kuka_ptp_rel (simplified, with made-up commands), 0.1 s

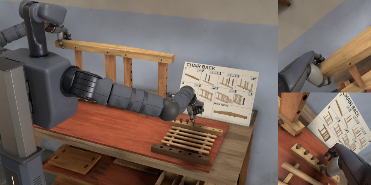R joints 57 53 -68 71 57 -42 12, 659 -410 75, 4 -14 -99, 99 17 2, 14, tips 15 26 124, 15 66 125, 6 44 74, -10 40 66, -21 39 60. L joints 85 76 -68 109 62 -66 46, 579 393 370, 25 -3 -97, -96 -16 -24, 48, tips 15 -14 125, 21 -78 126, 4 -77 126, -12 -76 122, -27 -76 109. Torso joints 685. Base. Camera -824 -1064 1000, 75 50 -43, 55 -83 -1

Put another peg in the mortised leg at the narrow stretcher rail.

R: GRIP(14.2)
L: GRIP(31.2)
L: SET_thumb({thumb_x 2.0, thumb_y -16.3, thumb_z -6.9})
L: SET_index({index_x 0.0, index_y 7.2, index_z -2.0})
L: SET_middle({middle_x 0.0, middle_y 3.6, middle_z -1.2})
L: SET_ring({ring_x 0.0, ring_y 2.5, ring_z 0.0})
L: SET_little({little_x -0.1, little_y 3.4, little_z -0.4})
